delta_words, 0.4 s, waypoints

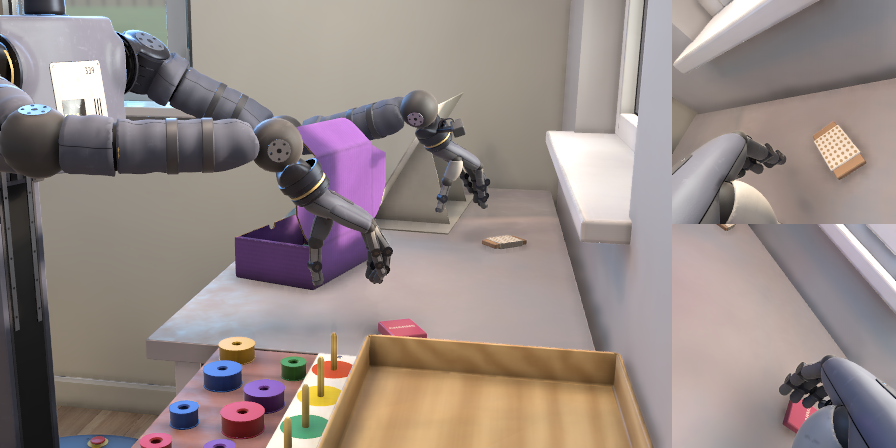R 15 358 1169, 0 100 0, 96 0 29, 66, tips 15 6 124, 21 87 126, 4 87 126, -12 88 121, -27 89 109. L 259 358 1659, -1 100 0, -88 0 -48, 95, tips 15 9 124, 20 -98 127, 4 -103 125, -12 -103 122, -27 -101 104. Base. Camera 436, 0 24 97, 100 0 0

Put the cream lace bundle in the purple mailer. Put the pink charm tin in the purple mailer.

R down 1 close 1t500500500i500500500m500500500r500501500l500502500 L right 1 tipaway 0 open 1t500500500i500496499m500500500r500500500l500499500 B519500505
